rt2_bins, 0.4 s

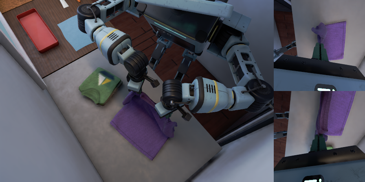R 489 27 975, 1 11 -99, 98 21 3, 3. L 518 194 970, 1 10 -99, 87 -48 -4, 2. Base. Camera 847 218 1827, -37 -21 -90, -54 84 2

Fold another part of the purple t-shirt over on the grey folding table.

0 137 127 136 125 127 131 249 138 127 136 125 129 125 248 128 128 128
